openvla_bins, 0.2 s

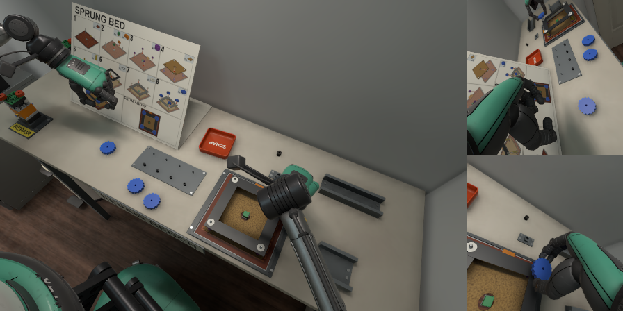R 117 94 584, -4 56 83, 59 -66 47, 35, tips 15 21 124, 24 70 125, 6 71 125, -10 43 56, -22 41 51. L -356 -130 666, -4 56 83, -98 -19 8, 14, tips 17 -26 107, 17 -68 107, 7 -43 74, -10 -41 66, -22 -39 59. Base. Camera 603, 4 -56 -83

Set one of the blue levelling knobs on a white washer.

128 130 131 127 130 127 53 128 128 128 128 128 128 128 128 128 128 128 128 128 128 128 128 128 128 128 128 128 39 128 128 128 128 128 128 128 128 128 128 128 128 128 128 128 128 128 128
